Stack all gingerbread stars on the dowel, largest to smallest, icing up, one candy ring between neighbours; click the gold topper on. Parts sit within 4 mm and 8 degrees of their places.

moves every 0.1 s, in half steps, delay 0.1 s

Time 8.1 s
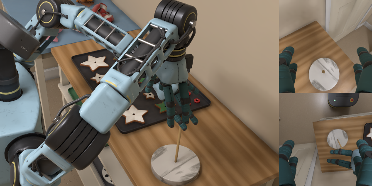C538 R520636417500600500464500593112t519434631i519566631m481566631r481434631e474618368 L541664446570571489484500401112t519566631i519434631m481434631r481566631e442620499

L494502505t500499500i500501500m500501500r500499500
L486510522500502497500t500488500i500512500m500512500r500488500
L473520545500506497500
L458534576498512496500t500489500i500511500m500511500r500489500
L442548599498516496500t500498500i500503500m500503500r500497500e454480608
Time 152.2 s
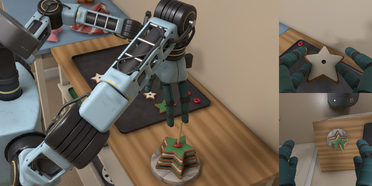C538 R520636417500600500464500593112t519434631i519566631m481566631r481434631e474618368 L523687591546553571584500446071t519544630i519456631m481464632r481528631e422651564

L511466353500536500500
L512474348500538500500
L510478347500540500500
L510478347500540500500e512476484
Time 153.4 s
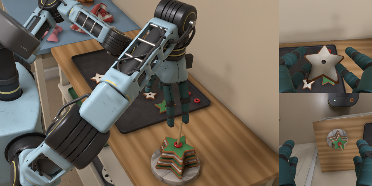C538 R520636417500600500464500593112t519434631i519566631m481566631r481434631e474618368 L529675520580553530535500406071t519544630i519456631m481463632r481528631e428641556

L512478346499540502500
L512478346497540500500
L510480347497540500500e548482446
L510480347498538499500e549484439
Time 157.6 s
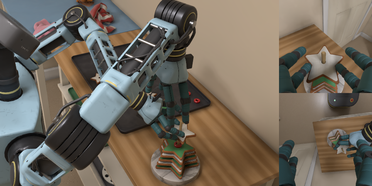C538 R520636417500600500464500593112t519434631i519566631m481566631r481434631e474618368 L535686447583553483480500402071t519544630i519456631m481463632r481528631e455640524

L497558500
L496536502
L496518502
hold
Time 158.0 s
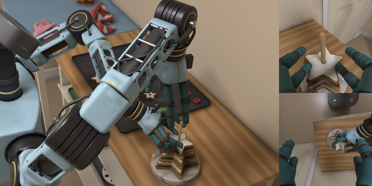C538 R520636417500600500464500593112t519434631i519566631m481566631r481434631e474618368 L535695447583553483480500402071t519544630i519456631m481463632r481528631e457644523

hold
hold
Lm500506499r500500501
Lm500501500r500501500
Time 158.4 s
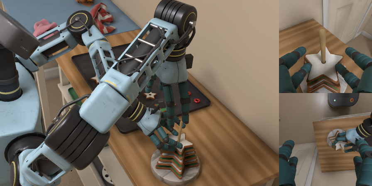C538 R520636417500600500464500593112t519434631i519566631m481566631r481434631e474618368 L535695447583553483480500402071t519544630i519456631m481463632r481528631e458644523

Lt500502501i500498500m500498500r500502501
Lt500505501i500495501m500495501r500503501
Lt500510501i500489501m500487501r500513502
Lt500520500i500483501m500478501r500530502
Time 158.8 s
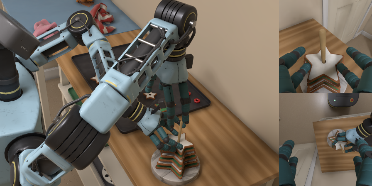C538 R520636417500600500464500593112t519434631i519566631m481566631r481434631e474618368 L535695447583553483480500402078t519547631i519454631m481461632r481532632e458644523

Lt500516500r500529500
Li500490500m500486499r500522498
Lt500503500i500493499m500490498r500512497
L492488501t500488500i500510499m500507498r500494498
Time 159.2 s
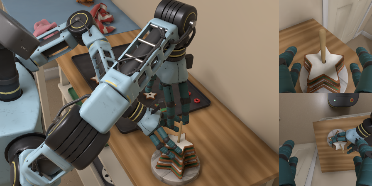C538 R520636417500600500464500593112t519434631i519566631m481566631r481434631e474618368 L535695447583553483480500402111t519565631i519438632m481440633r481561633e458644523

L482470504t500489500i500511500m500508499
L458456516499498502500t500490499m500509499r500491499
L427456533500496503500t500490499i500510499m500509499r500491499
L424470558501494506500t500489498i500510498m500510499r500490499
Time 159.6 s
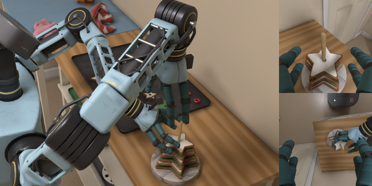C538 R520636417500600500464500593112t519434631i519566631m481566631r481434631e474618368 L532691448583553483480500402090t519553631i519447632m481447632r481554632e456642524

L448494591501490508500t500488493i500510494m500511494r500489495e453484572
L486514618499486512500t500485486i500513487m500512488r500488489e454500578
L515528632499484514500t500484483i500516482m500517482r500483482
L531534639499482514500t500488486i500514485m500514485r500485484
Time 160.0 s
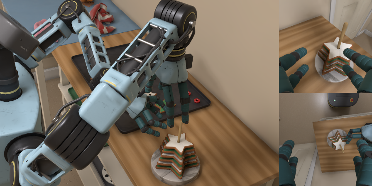C538 R520636417500600500464500593112t519434631i519566631m481566631r481434631e474618368 L524690462582556487485499401058t519536622i519461624m481461625r481540625e449639535

L536534638500482517500t500491491i500510489m500511489r500489488
L536534638498482516500t500492495i500509493m500508492r500491492
L536536638500480517500t500492498i500508496m500508496r500492496
L537536636501480516500t500497499i500505498m500507498r500493498e474520538
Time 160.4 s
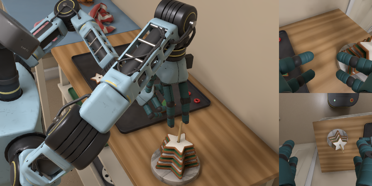C538 R520636417500600500464500593112t519434631i519566631m481566631r481434631e474618368 L530696484577563494495497400032t519523610i519475610m481475610r481525610e443643545

L539536637501480516500t500497499i500504499m500504499r500497499
L539536637500480517500t500498499i500503499m500502499r500498499
L539536637500478517500t500495498i500506497m500505497r500495497
L539536637498478516500t500499500i500502499m500503499r500497499
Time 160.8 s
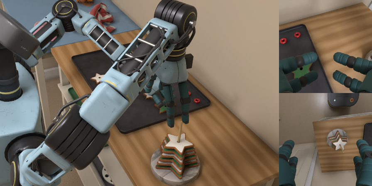C538 R520636417500600500464500593112t519434631i519566631m481566631r481434631e474618368 L537702506571570502506497400023t519519609i519480609m481480609r481520609e439647551

L539536637499480514500t500501501i500500501m500500501r500499501
L538536639499480514500
L538536639501480516500r500501501
L536536638501480516500
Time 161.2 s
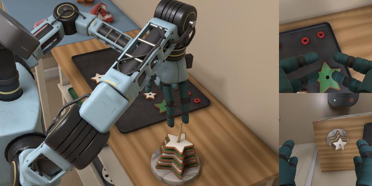C538 R520636417500600500464500593112t519434631i519566631m481566631r481434631e474618368 L543708528564576508517497401021t519519609i519481609m481481609r481519609e439652554

L537536636502482514500
L537536636500482513500
L537534636502482511500
L535532627500484510500
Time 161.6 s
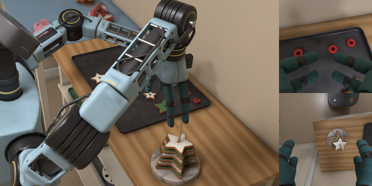C538 R520636417500600500464500593112t519434631i519566631m481566631r481434631e474618368 L549714550556581514527498404022t519519609i519481609m481481609r481519609e442657554

L529528607
L521520578502492504500
L512510544502496501500
hold
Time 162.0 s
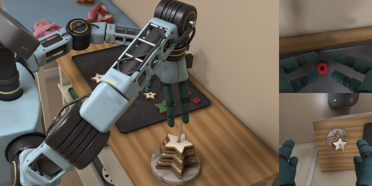C538 R520636417500600500464500593112t519434631i519566631m481566631r481434631e474618368 L554719566552584517532499405022t519519609i519481609m481481609r481519609e449665549

L499500504
hold
hold
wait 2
L500498497
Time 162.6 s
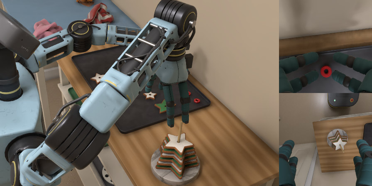C538 R520636417500600500464500593112t519434631i519566631m481566631r481434631e474618368 L554719568551584518533500406022t519519609i519481609m481481609r481519609e450666548

L500496497
hold
hold
L497498498
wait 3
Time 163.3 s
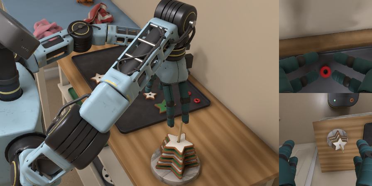C538 R520636417500600500464500593112t519434631i519566631m481566631r481434631e474618368 L555719567551584518533500406022t519519609i519481609m481481609r481519609e450666548

L497512498
L497526498
L497534498
L498534499
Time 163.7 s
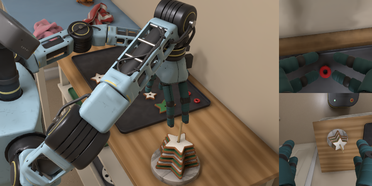C538 R520636417500600500464500593112t519434631i519566631m481566631r481434631e474618368 L555721567551584518533500406022t519519609i519481609m481481609r481519609e450667548

L498524499
hold
hold
hold
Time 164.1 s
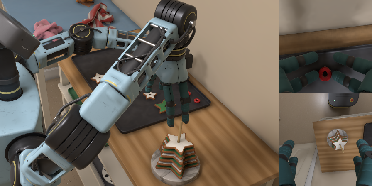C538 R520636417500600500464500593112t519434631i519566631m481566631r481434631e474618368 L555725567551584518533500406022t519519609i519481609m481481609r481519609e451669548

hold
L497498500t500495500i500505500m500505500r500495500
L499498502
Lt500495500i500505500m500505500r500495500
Lt500495500i500505500r500499500
Lt500500499i500501499m500501499r500499499
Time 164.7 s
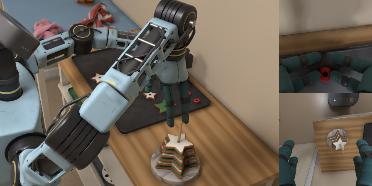C538 R520636417500600500464500593112t519434631i519566631m481566631r481434631e474618368 L555725568551584518533500406013t519515609i519485609m481484610r481515609e451669547

Lt500499499i500502498m500503498r500497498
L498498499t500499498i500502497m500505497r500495497
L498492499i500503498
L497476498t500498499r500495497
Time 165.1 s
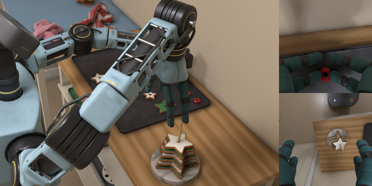C538 R520636417500600500464500593112t519434631i519566631m481566631r481434631e474618368 L555725568551584518533500406008t519513608i519488608m481486609r481515609e451669547

L496456492i500502499m500505497r500494497
L495434471500504500500i500502499m500506497
L491420443500506500500t500499499i500502499m500507496r500493496e489446502
L489420409500510503500t500499499i500502499
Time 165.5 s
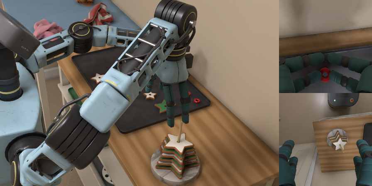C538 R520636417500600500464500593112t519434631i519566631m481566631r481434631e474618368 L555720566552584518532500405004t519511607i519490606m481486609r481514609e450666548

L486428386500514503500
L484438372499516504500
L483442367499518504500
L483442367499518504500
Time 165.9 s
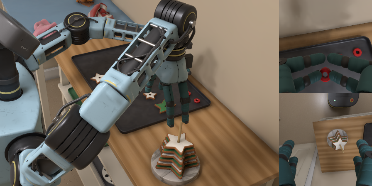C538 R520636417500600500464500593112t519434631i519566631m481566631r481434631e474618368 L554708551552584515526501404002t519510606i519492606m481486609r481514609e448657548

L483444364499518504500
L483444364499520504500
L484442362499520504500
L484442362499520504500
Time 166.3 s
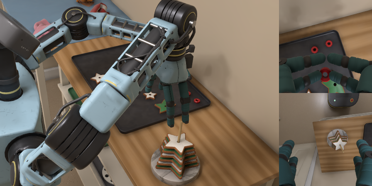C538 R520636417500600500464500593112t519434631i519566631m481566631r481434631e474618368 L551699530552585510517501401001t519510606i519492606m481486609r481514609e448651544

L484442365498520503500
L484444365498520503500
L484444365498520503500
L484444365499520504500
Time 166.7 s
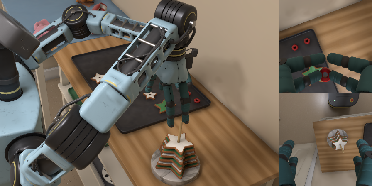C538 R520636417500600500464500593112t519434631i519566631m481566631r481434631e474618368 L549690508551586504506501400001t519510606i519492606m481486609r481514609e451646538

L484442365500520503500e522472428
L484442365500520503500e521474423
L484442365499518502500e520476417
L483446364499518502500
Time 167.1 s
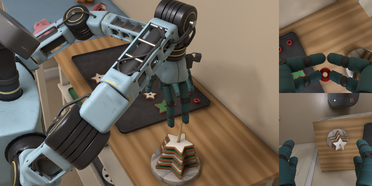C538 R520636417500600500464500593112t519434631i519566631m481566631r481434631e474618368 L547682486549587499495501400001t519510606i519492606m481486609r481514609e455641527

L483454364499518502500
L482466361499518502500
L483480364499516502500
L483494380499512502500
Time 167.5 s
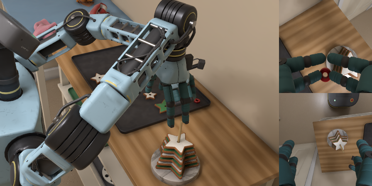C538 R520636417500600500464500593112t519434631i519566631m481566631r481434631e474618368 L545674465547588494486501401001t519510606i519492606m481486609r481514609e457639513

L485502404
L490504440500504500500
L493502470
hold
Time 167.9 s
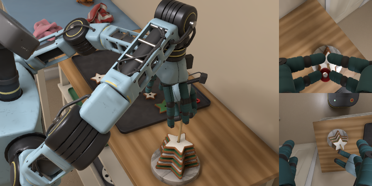C538 R520636417500600500464500593112t519434631i519566631m481566631r481434631e474618368 L543674448546588491481500402001t519510606i519492606m481486609r481514609e459640500

hold
hold
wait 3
L496498505
hold
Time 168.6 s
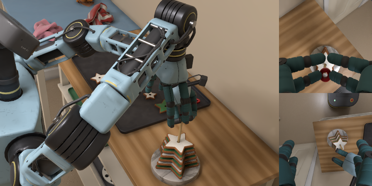C538 R520636417500600500464500593112t519434631i519566631m481566631r481434631e474618368 L543674446546588491480500402001t519510606i519492606m481486609r481514609e459640499

hold
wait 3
L496500502
L497504500500500497500
L497508500498500493500
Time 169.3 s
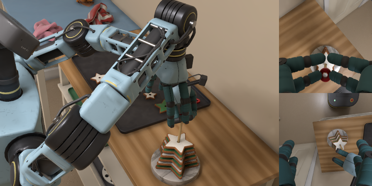C538 R520636417500600500464500593112t519434631i519566631m481566631r481434631e474618368 L543674447546588491480500402001t519510606i519492606m481486609r481514609e459640499

L499510502
L499512502498500493500
L497514500
L497514500
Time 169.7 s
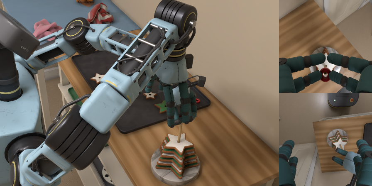C538 R520636417500600500464500593112t519434631i519566631m481566631r481434631e474618368 L543675446549587490480500402001t519510606i519492606m481486609r481514609e459640502

L497514500
L497514500
L496516502
L496514502
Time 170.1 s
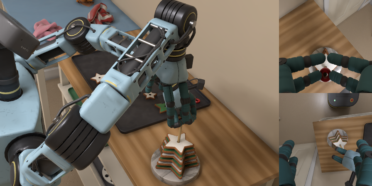C538 R520636417500600500464500593112t519434631i519566631m481566631r481434631e474618368 L543678446550586490480500402001t519510606i519492606m481486609r481514609e459641503

L496510502
hold
hold
hold
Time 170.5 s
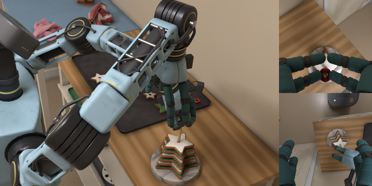C538 R520636417500600500464500593112t519434631i519566631m481566631r481434631e474618368 L543680446549586490480500402001t519510606i519492606m481486609r481514609e459641504

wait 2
L497516500499500492500
L496536502496500482500
L495560504494500468500
L490574503493500460500
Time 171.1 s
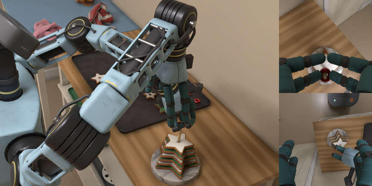C538 R520636417500600500464500593112t519434631i519566631m481566631r481434631e474618368 L543682446553584490481500402001t519510606i519492606m481486609r481514609e459641506

L488576503490502460500e485484539
L487568500491504466500
L489548502493504477500
hold
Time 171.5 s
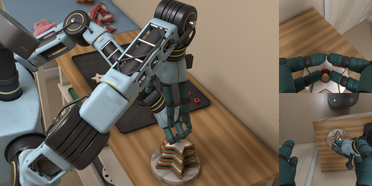C538 R520636417500600500464500593112t519434631i519566631m481566631r481434631e474618368 L543693447569571487481501402001t519510606i519492606m481486609r481514609e457638512

hold
hold
hold
hold
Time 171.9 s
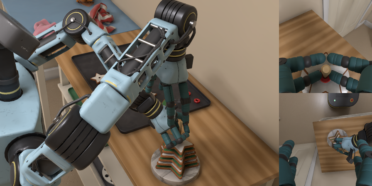C538 R520636417500600500464500593112t519434631i519566631m481566631r481434631e474618368 L542696447573567485480500402001t519510606i519492606m481486609r481514609e457638513

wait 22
L486480502t500501501i500499501m500505497r500495497
L470462507t500508505i500491505m500497501r500503501
L439452521500496500500t500518508i500480509m500487505r500513505
L413460542500492500500t500520508i500477509m500482506r500518506
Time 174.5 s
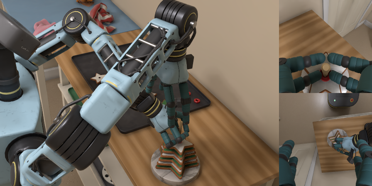C538 R520636417500600500464500593112t519434631i519566631m481566631r481434631e474618368 L541694447573567485480500402005t519512608i519491607m481486609r481514609e456637514

L423486572500486500500
L448514601502478501500e459478561
L480536623500472503500m500496501r500504501e471494558
L500548633500468503500t500501500e479506554
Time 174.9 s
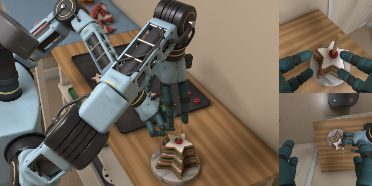C538 R519636417500600500464500593112t519434631i519566631m481566631r481434631e474618368 L530690456574566489485500401045t519531616i519469615m481470615r481530615e449631523

L507552636500466503500e484514551
L511554638502466501500e488518549
L512554637502466501500e491522546
L512554637502466501500e493524542
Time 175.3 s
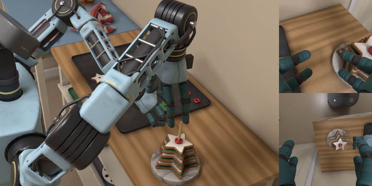C538 R520636417500600500464500593112t519434631i519566631m481566631r481434631e474618368 L531698477574567502503499400048t519532616i519468616m481468615r481532615e445632532

L512554637502466501500e494528541
L512554637500466500500e493532542
L513554635500468500500e495550554
L511552631500470500500e494566561
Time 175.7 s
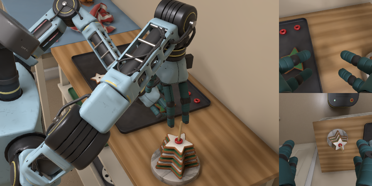C538 R520636417500600500464500593112t519434631i519566631m481566631r481434631e474618368 L533707499573567515520500402048t519532616i519468616m481468615r481532615e444636539

L509546617501476498500e493568560
L506538598503482500500e489554547
L505524564
L500512533
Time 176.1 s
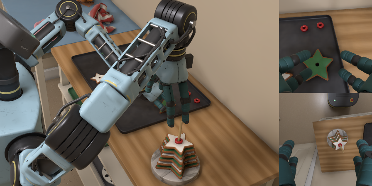C538 R520636417500600500464500593112t519434631i519566631m481566631r481434631e474618368 L535714518570567525534500406048t519532616i519468616m481468615r481532615e442645548

L499504512
hold
hold
hold
